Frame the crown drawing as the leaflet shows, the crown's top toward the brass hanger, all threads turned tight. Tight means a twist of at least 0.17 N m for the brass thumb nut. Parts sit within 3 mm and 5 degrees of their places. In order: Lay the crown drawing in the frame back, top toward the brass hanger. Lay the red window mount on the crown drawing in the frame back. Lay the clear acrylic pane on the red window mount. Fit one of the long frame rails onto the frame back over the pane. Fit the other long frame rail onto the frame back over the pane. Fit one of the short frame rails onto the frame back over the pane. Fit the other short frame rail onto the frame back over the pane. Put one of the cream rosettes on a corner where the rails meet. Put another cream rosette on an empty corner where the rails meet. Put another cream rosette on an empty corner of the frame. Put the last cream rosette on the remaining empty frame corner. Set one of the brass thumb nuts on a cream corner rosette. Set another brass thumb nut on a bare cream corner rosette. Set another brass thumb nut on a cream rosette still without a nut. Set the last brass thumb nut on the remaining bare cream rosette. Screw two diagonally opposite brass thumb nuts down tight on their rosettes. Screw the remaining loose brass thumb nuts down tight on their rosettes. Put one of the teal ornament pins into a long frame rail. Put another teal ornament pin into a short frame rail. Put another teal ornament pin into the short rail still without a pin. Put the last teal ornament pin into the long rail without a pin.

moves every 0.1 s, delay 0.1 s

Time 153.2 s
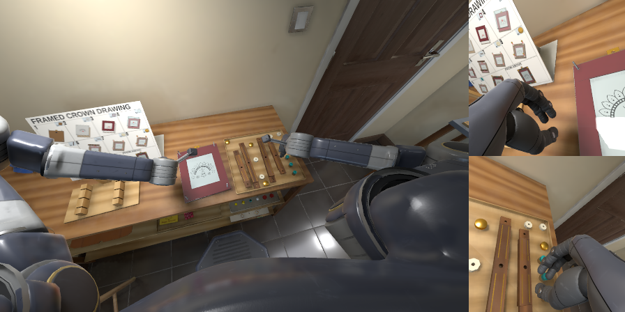C558 R555645348500600500527500596012t515533624i524560625m506560625r490540566l479540559e617573290 L438645319500600500570500428012t515466624i524440625m507440625r490460566l479461560e397549283 E487557

Re501508501 L500505499e500507499
R500500499
hold
hold
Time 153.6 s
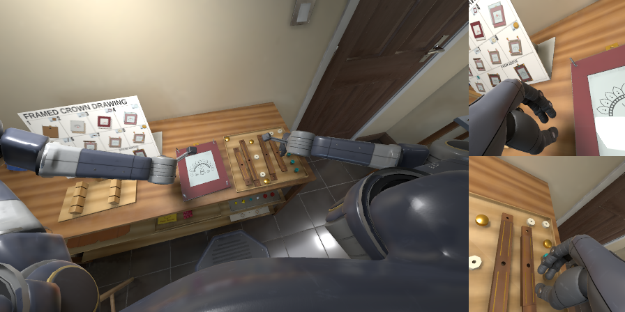C558 R555643348499600500527500596012t515533624i524560625m506560625r490540566l479540559e617571290 L438643319500600500570500428012t515466624i524440625m507440625r490460566l479461560e397546283 E487557

hold
hold
Le492515494
Le484529487
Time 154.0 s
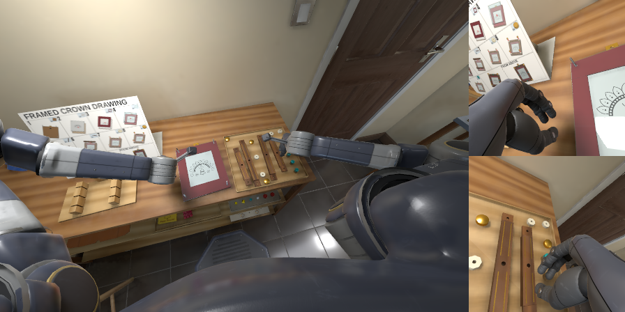C558 R555644348500600500527500596012t515533624i524560625m506560625r490540566l479540559e617571290 L438643319500600500569500428012t515466624i524440625m507440625r490460566l479461560e397546283 E487557

Le482534484
Le486537483
Le487536482
Le491537482
